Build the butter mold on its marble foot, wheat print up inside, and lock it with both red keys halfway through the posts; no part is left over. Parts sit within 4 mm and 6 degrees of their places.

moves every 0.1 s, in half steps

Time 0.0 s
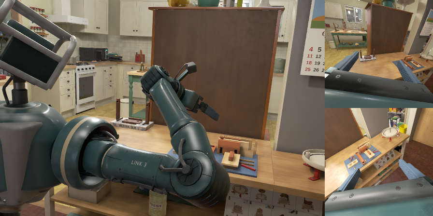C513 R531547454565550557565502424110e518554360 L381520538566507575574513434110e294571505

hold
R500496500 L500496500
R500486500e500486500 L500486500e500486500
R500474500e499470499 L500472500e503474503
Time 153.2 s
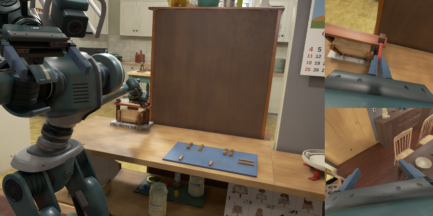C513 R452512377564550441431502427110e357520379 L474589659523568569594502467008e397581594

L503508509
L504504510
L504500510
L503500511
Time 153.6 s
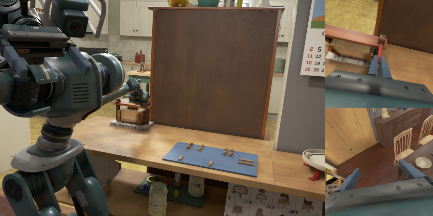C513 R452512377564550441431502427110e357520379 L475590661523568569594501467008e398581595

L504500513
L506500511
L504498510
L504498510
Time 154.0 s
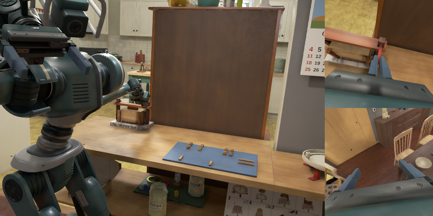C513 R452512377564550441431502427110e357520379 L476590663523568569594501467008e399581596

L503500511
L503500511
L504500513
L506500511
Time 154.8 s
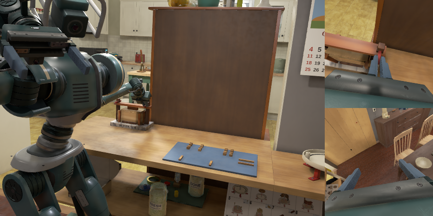C513 R452512377564550441431502427110e357520379 L477590668523568569594501467008e402580599

L504500510
L504500510
L504500510
L504500510
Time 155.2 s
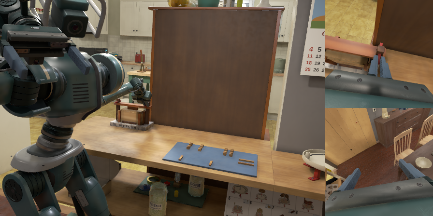C513 R452512377564550441431502427110e357520379 L478590670524568569594501467008e403579600

L503502509
hold
L500500500
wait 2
L500500500500500500511
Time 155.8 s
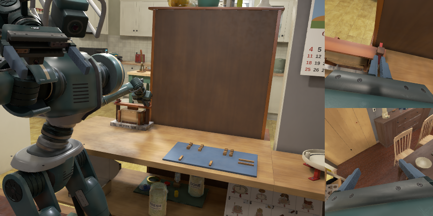C513 R452512377564550441431502427110e357520379 L478590671524568569594501467008e403579600

hold
hold
hold
L499496499
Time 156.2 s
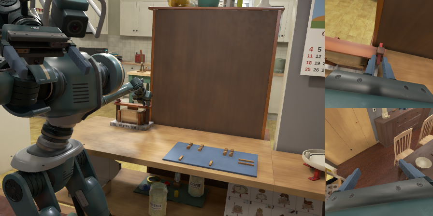C513 R452512377564550441431502427110e357520379 L478590671524568569594501467019e403579600

L499490496
L497480489
L493468479
L486454466500500500540
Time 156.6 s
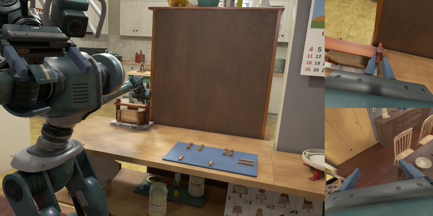C513 R452512377564550441431502427110e357520379 L477586669524568569594501467019e403579601

L483442455500500500540e484482504
L485436453500500500540
L486434457500500500540
L488442465
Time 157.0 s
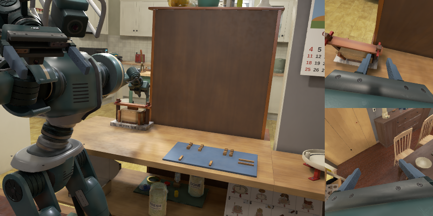C513 R452512377564550441431502427110e357520380 L474573659524568569594501466048e400575602

L489452472
L490466479
L494478486
L499488493
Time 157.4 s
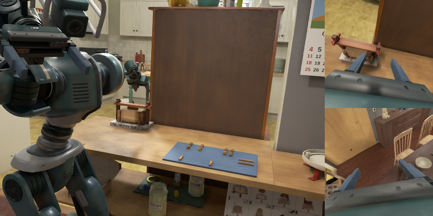C513 R452512377564550441431502427110e357520380 L473564654524568569594501466070e401573604

L500494497
hold
hold
hold
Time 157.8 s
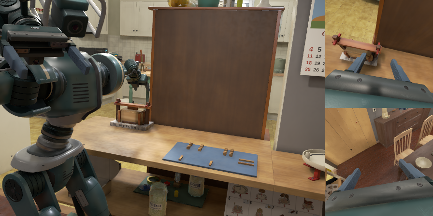C513 R452512377564550441431502427110e357520380 L473564654524568569594501466070e401573605

hold
hold
hold
hold
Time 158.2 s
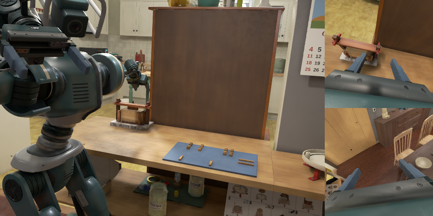C513 R452512377564550441431502427110e357520380 L473564654524568569594501466070e401573605

hold
hold
hold
hold
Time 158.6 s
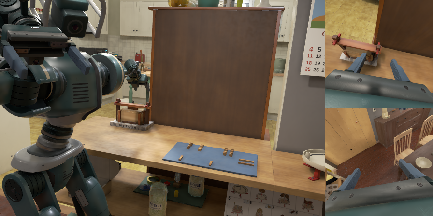C513 R452512377564550441431502427110e357520380 L473564654524568569594501466070e401573605

done
